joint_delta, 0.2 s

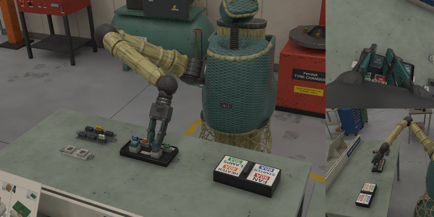R joints 137 44 54 120 81 65 81, 739 -174 108, 60 -6 -80, -10 -100 0, 27. Torso joints 427. Base. Camera 2070 420 1049, -81 -34 -48, -35 93 -5

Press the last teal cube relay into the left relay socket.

R497501497505486496510474 B500500500
